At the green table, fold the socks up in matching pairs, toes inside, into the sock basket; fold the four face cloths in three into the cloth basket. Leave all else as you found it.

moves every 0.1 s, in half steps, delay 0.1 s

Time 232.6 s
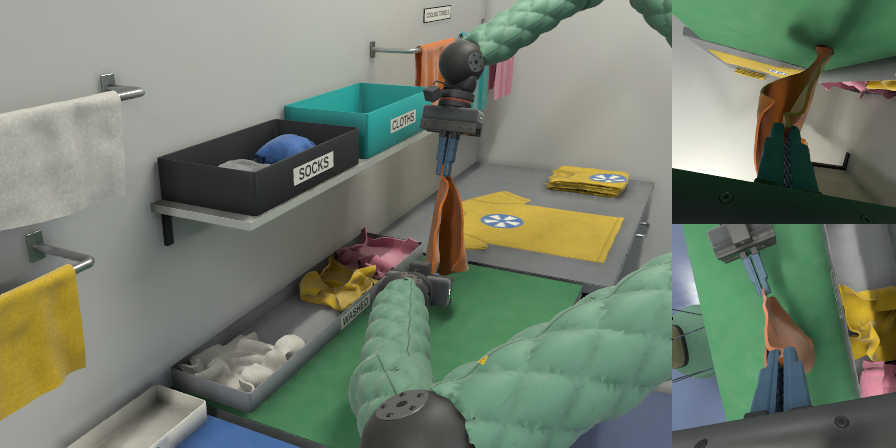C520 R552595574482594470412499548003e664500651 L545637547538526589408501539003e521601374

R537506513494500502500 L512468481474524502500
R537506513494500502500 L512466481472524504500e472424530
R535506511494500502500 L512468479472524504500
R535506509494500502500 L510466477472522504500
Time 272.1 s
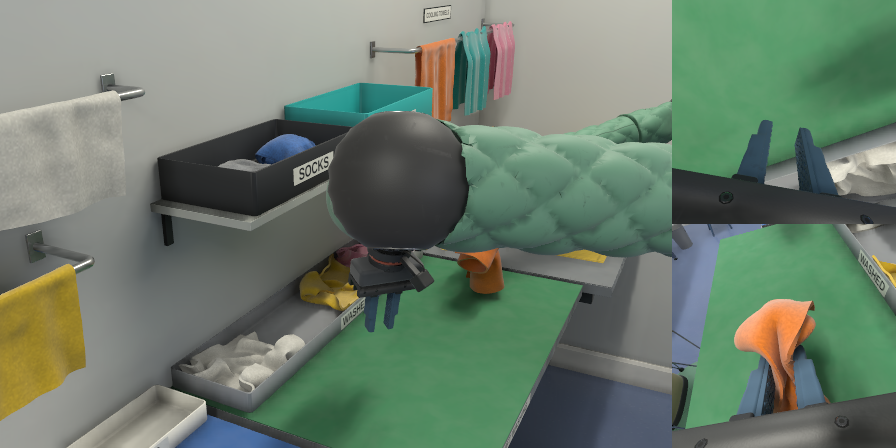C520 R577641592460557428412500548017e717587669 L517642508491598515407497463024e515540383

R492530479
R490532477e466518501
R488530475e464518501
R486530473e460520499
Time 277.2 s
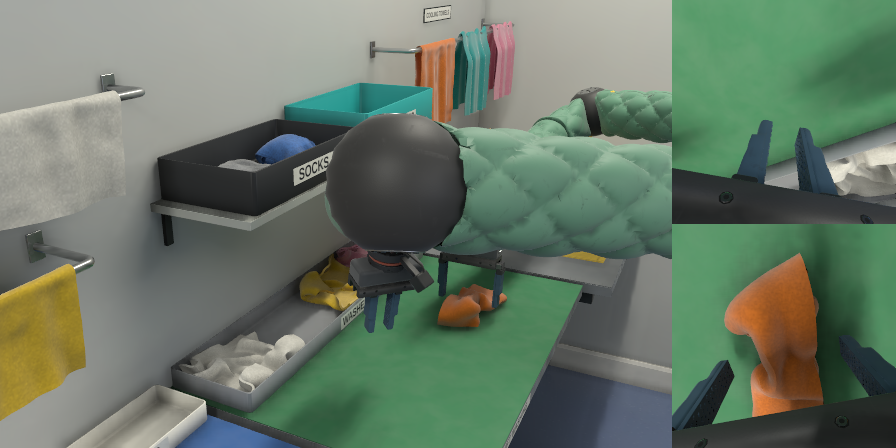C520 R567662575496600492412500548104e658581666 L516642508491598515407497463024e515540383

R518470527498500502500
R526478542
R530486552496500502500
R533490556496500502500
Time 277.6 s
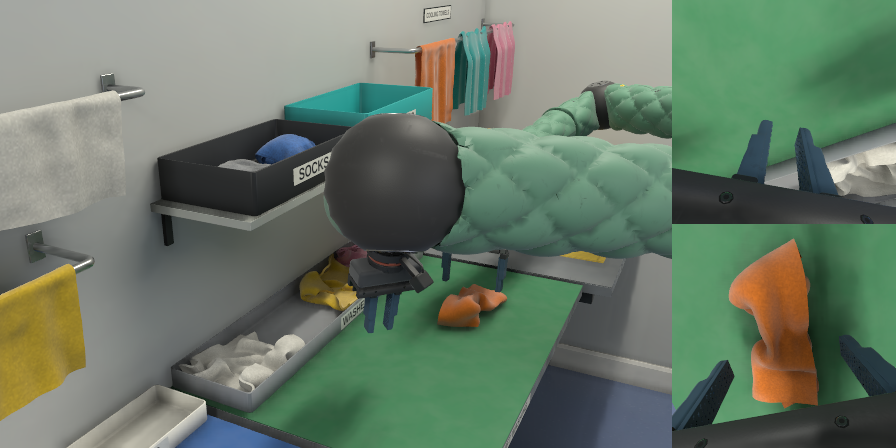C520 R570656580495600492412499548104e665578668 L516642508491598515407497463024e515540383

R535490557496500502500e569490514
R530490554496500502500e561486511
R519492533e535494505
hold
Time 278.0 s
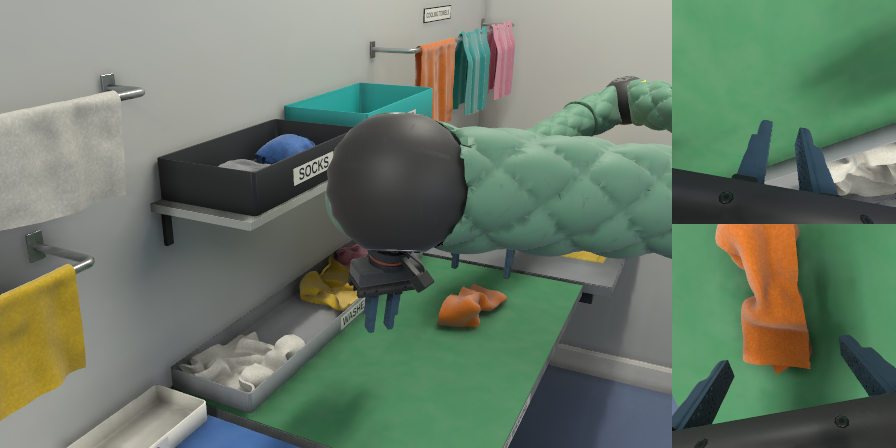C520 R577654592493599489412499548104e681576671 L517642508491598515407497463024e515540383

hold
hold
hold
hold
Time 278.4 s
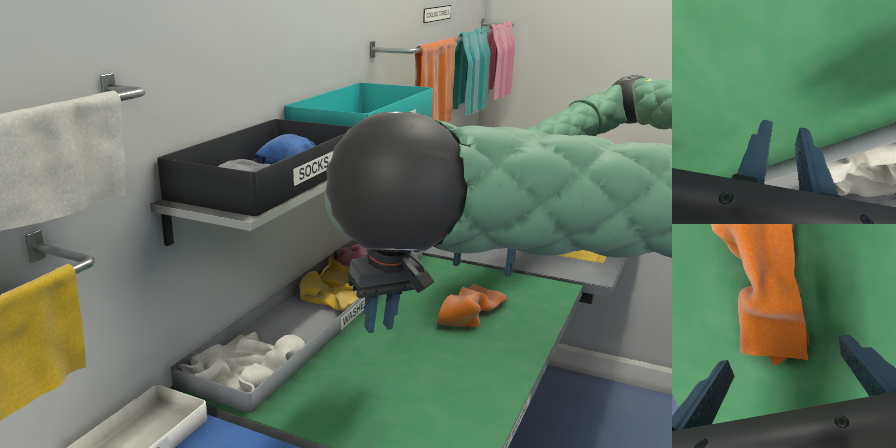C520 R578654593493599488412499548104e683575671 L516642508491598515407497463024e515540383

R504498500500488502460
R504502500500474504460
R502502500502468506460
R502502500502468506470
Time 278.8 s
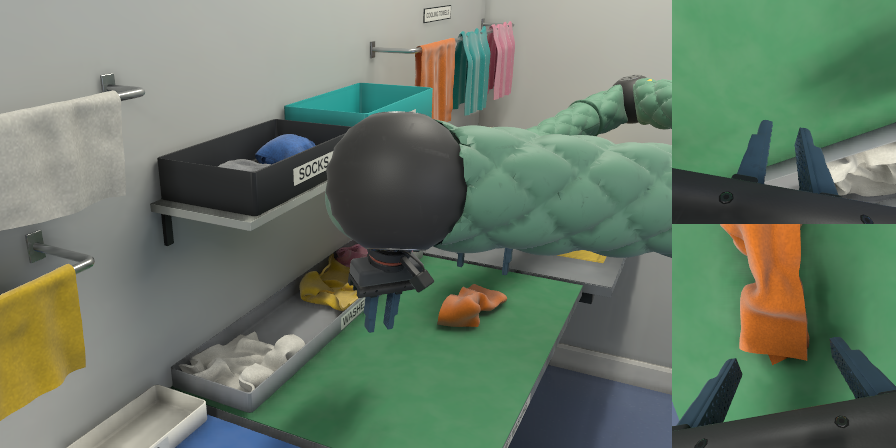C520 R578654593493599488408498540076e683576671 L517642508491598515407497463024e515540383

R502502500502468506500
R502502500502468506500
R504502500502466506500
R504502500502468506500e496498500
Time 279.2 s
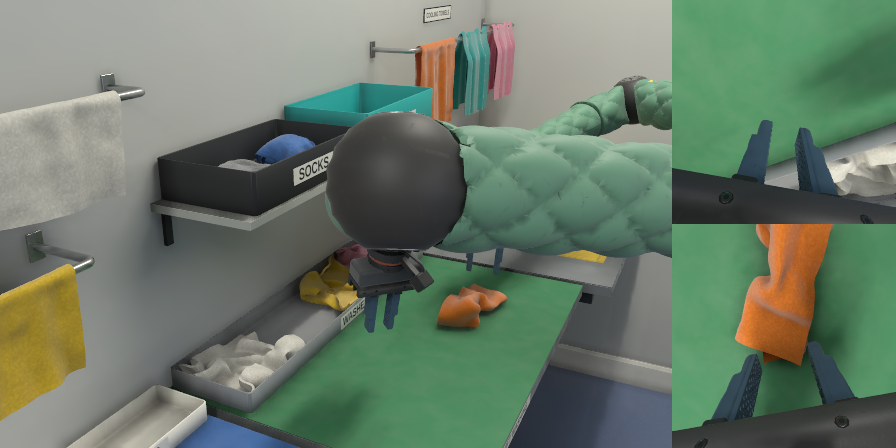C520 R578655594491599488402493517046e684576671 L516642508491598515407497463024e515540383

R504502498502468506500
R502502498500468506500
R502502500500468506500
R502502500502468506500
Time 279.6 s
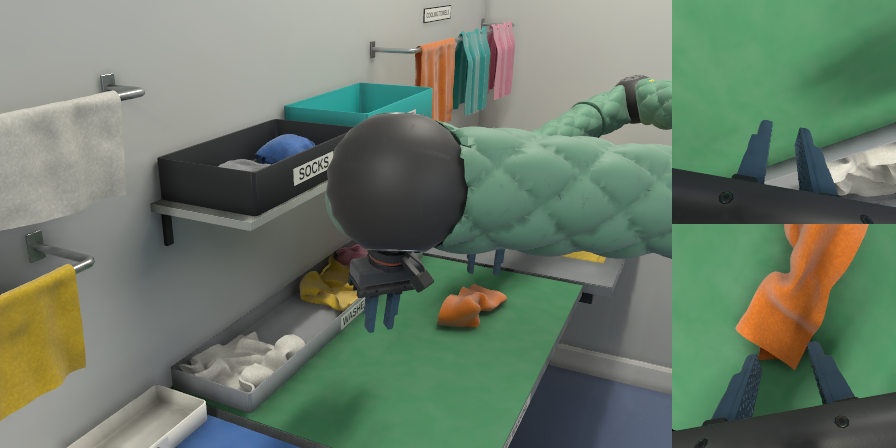C520 R579656594490599487401489493046e685576672 L516642508491598515407497463024e515540383

R504500500502468506500
R504502500502468506500
R504502500503468508500e496500498
R502504498502468506500
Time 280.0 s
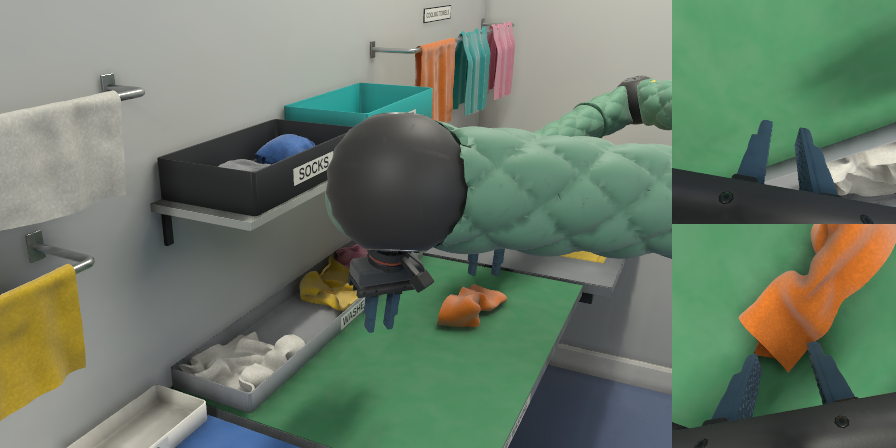C520 R579657594489598486406485471046e686576672 L516642508491598515407497463024e515540383

R502504498502470506500
R502508498502470506500
R502508500504470506500
R502508500504470504500
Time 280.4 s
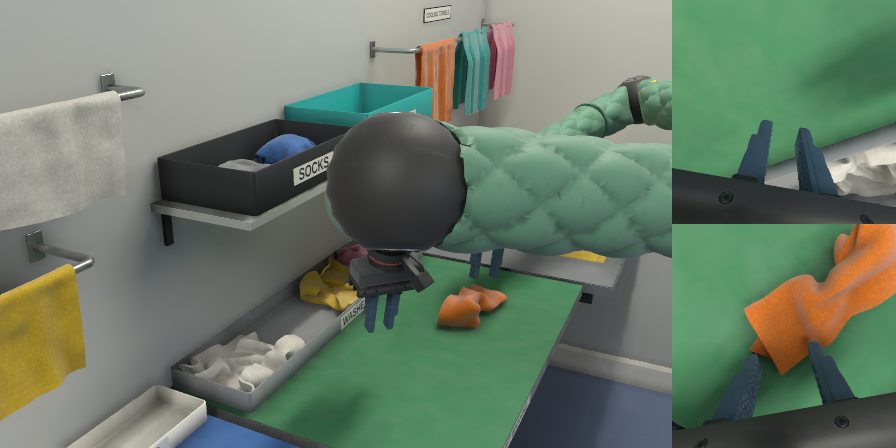C520 R579659594488598485415482450046e687576672 L516642508491598515407497463024e515540383

R502508498504472504500e486500499
R502510498504472506500e488500499
R502510498504474506500e488500499
R502512498502478504500e490506499
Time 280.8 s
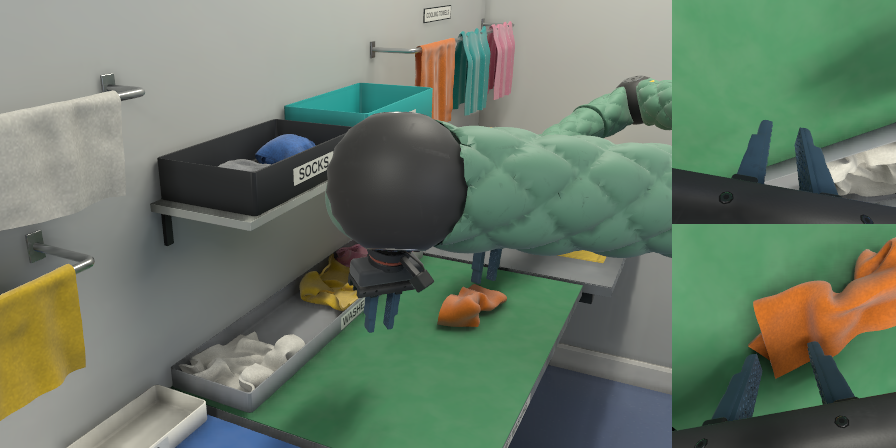C520 R579661594488598486429481432046e686576672 L516642508491598515407497463024e515540383

R502514498502484502500
R502516498
R502518498500496500500
R502520500
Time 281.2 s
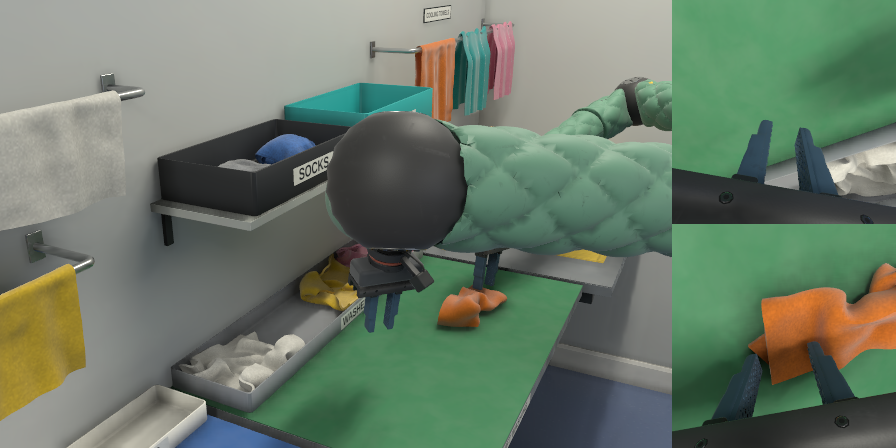C520 R579665594488598486438481424046e685577671 L516642508491598515407497463024e515540383

R502518500
R500514498
R500512498
R502510498
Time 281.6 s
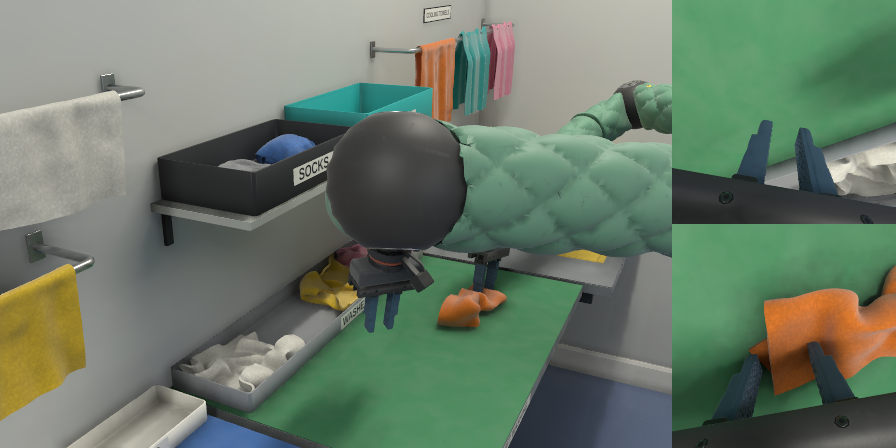C520 R579669594488598485439481423046e685579671 L516642508491598515407497463024e515540383

R502508500
hold
hold
R502508498500500502496
hold
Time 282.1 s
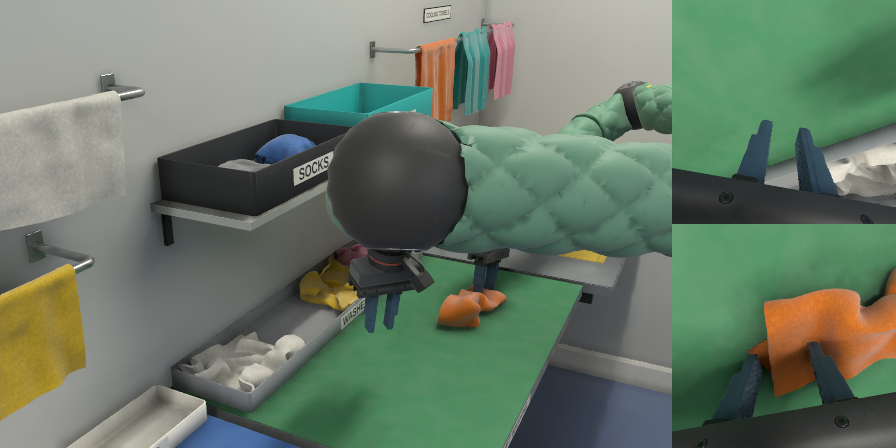C520 R579669594488598486438481423046e685579671 L516642508491598515407497463024e515540383

hold
R502508498500500500496
hold
R500508498498500502496
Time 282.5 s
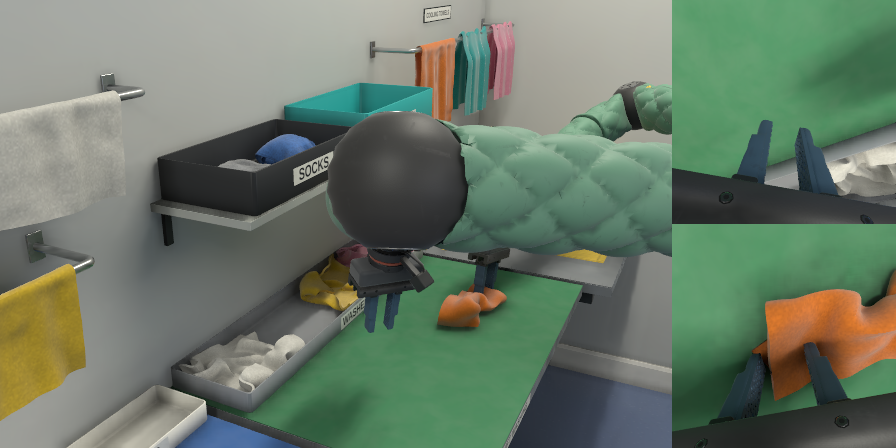C520 R579670594488598486439482423039e685579671 L517642508491598515407497463024e515540383

hold
R500506498498500502496
R500506498500500500500
R500506498500500500496
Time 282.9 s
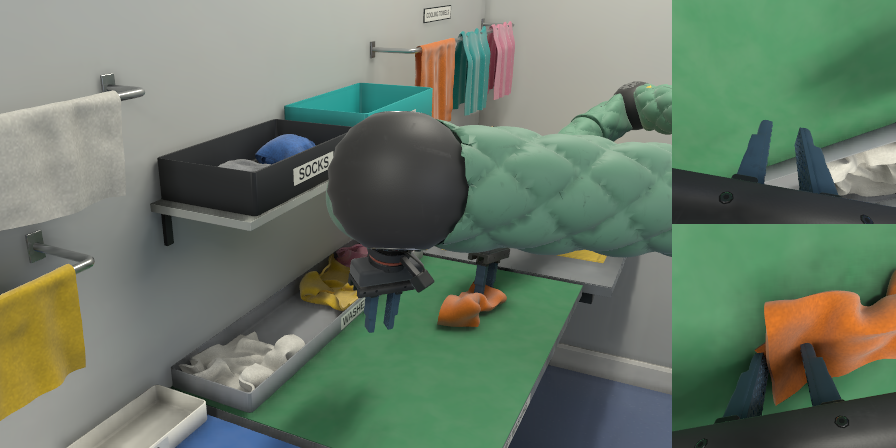C520 R579670594488598486439481423033e685580671 L517642508491598515407497463024e515540383

hold
R502506498500502502496
hold
R502506498500500500496
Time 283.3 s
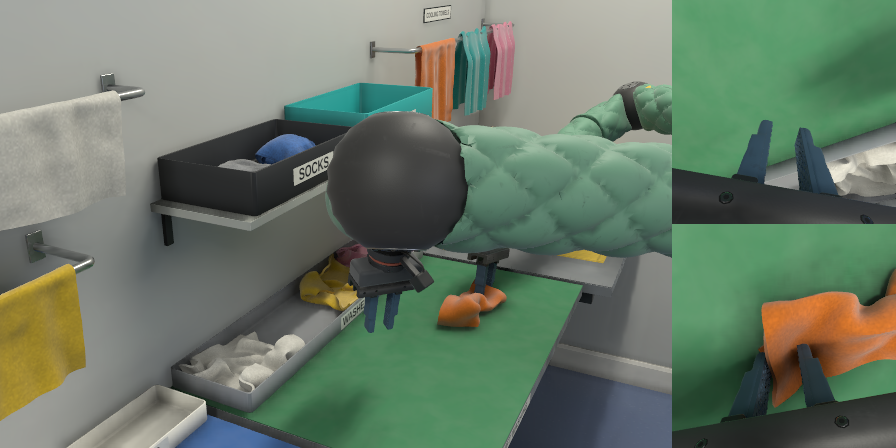C520 R579670594488598486439481423027e685580671 L516642508491598515407497463024e515540383

hold
R502506500500500500496
hold
R504506500502500500496
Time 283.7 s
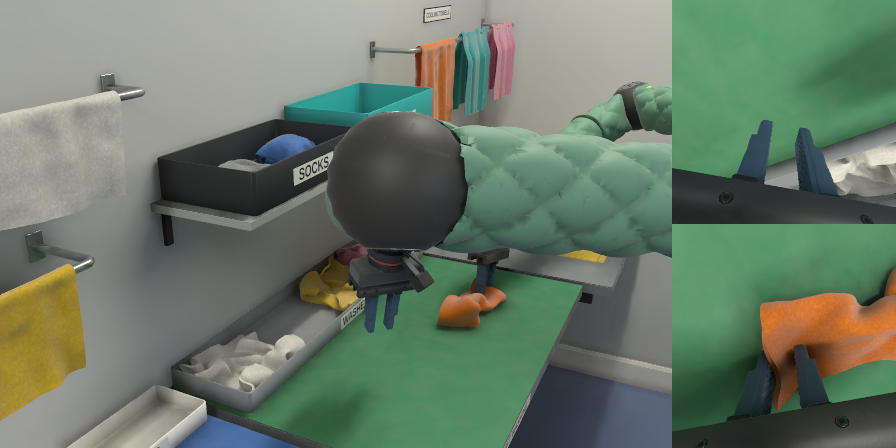C520 R579670594488598485439481423021e685580671 L516642508491598515407497463024e515540383

hold
R504506500500500498496
hold
R504506502502502500496
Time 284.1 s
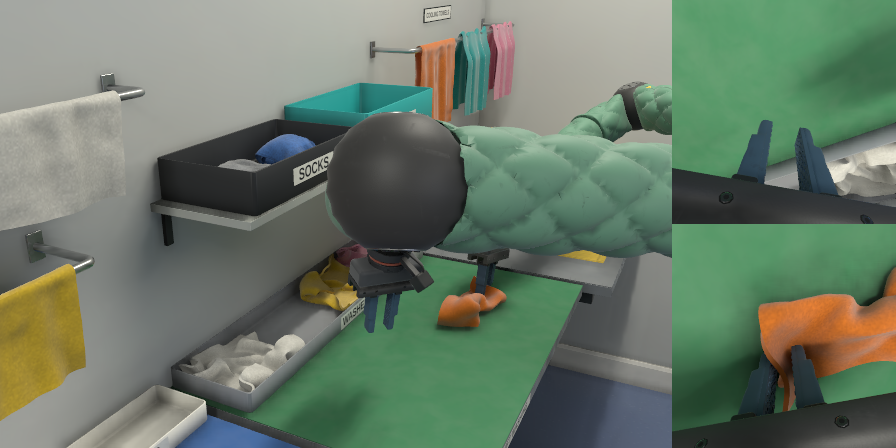C520 R579670593487598485439480423016e685580671 L516642508491598515407497463024e515540383

hold
R504506502502500498496
hold
hold
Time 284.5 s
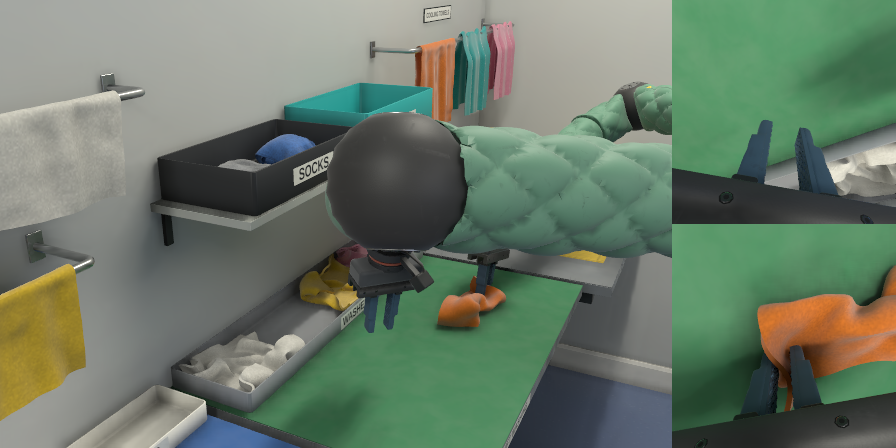C520 R579670593487598485439480424013e685580671 L516642508491598515407497463024e515540383

hold
R506508502502500498496
hold
R506508502502500498505
hold
R506506503502500498504
R509500507
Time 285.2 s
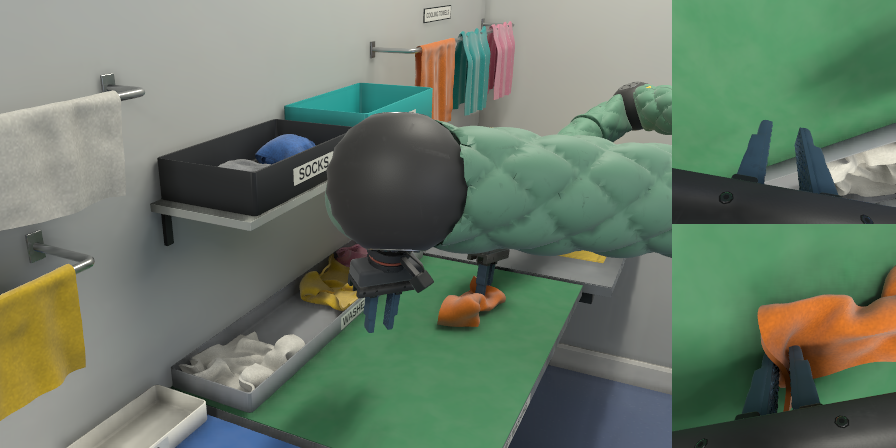C520 R579670593487598485439480423011e685580671 L516642508491598515407497463024e515540383

R511492513502500498504
R511486517
R514484519502498500504
R516486525500496500500e518488503
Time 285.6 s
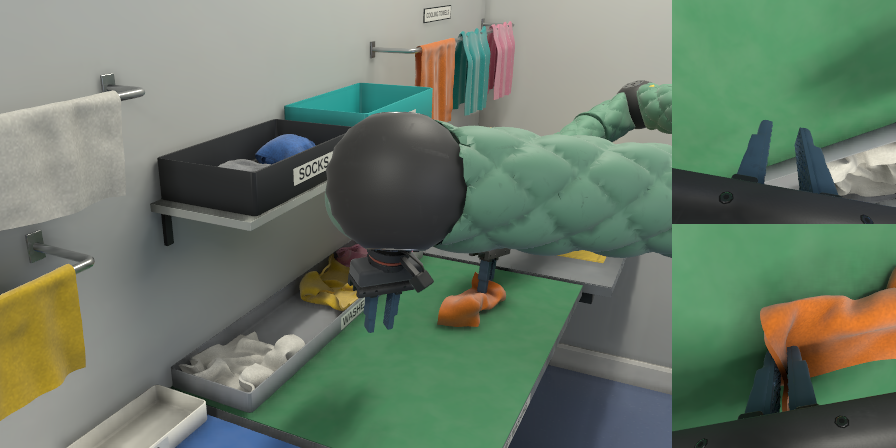C520 R580668596488598485439481423008e687579671 L516642508491598515407497463024e515540383

R517492533500492500504e522490502
R517494539500490500500e524490502
R521498538500490500500
R521498540500488500500
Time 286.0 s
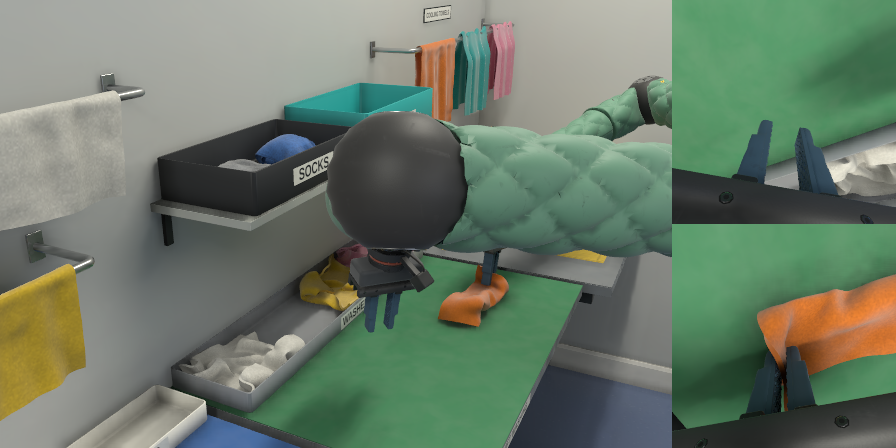C520 R584666603489598485444481420007e694576672 L517642508491598515407497463024e515540383

R522500542500488500500
R521500540500488500504
R521500538502488500500
R514498525
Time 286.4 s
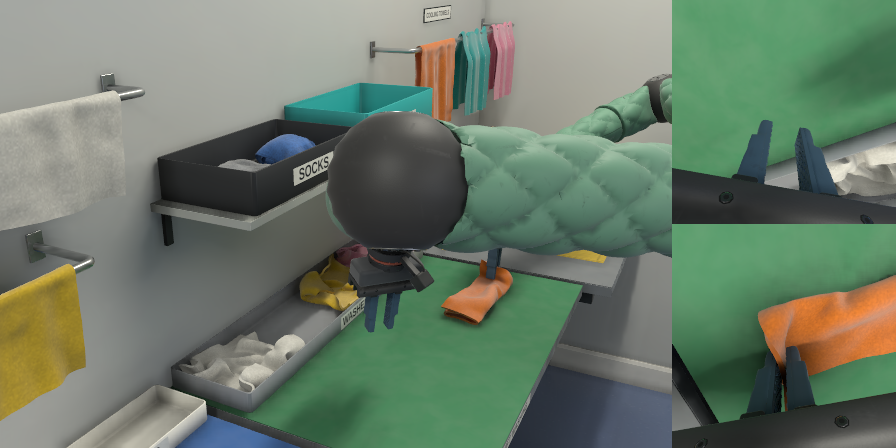C520 R588667612490598483451481415007e702575672 L517642508491598515407497463024e515540383

hold
hold
hold
hold
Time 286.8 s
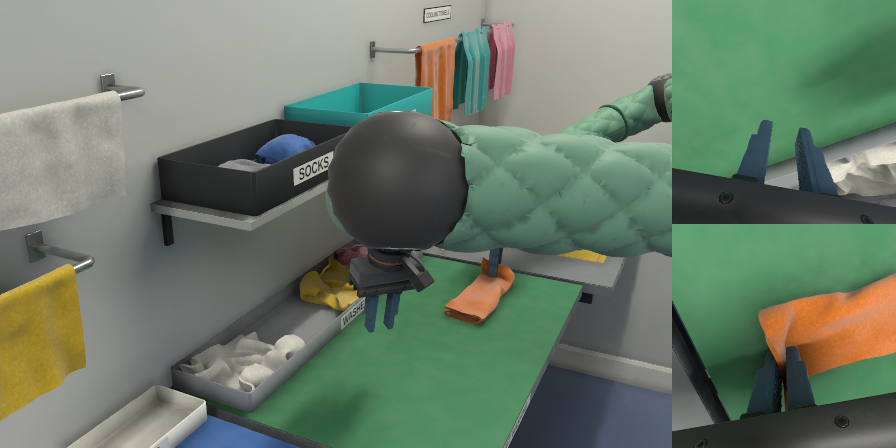C520 R589667614490598484452481414006e705575672 L516642508491598515407497463024e515540383

hold
R500496498
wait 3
L529502532502492496526
L556508566503482490500
L569510585503478488500e466506605
